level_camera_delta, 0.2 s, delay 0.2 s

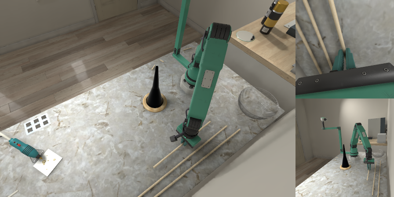R 190 832 299, -1 100 -2, -60 1 80, 8. Camera 871, 0 82 57, 100 0 0

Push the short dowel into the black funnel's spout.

R491394516480500506492
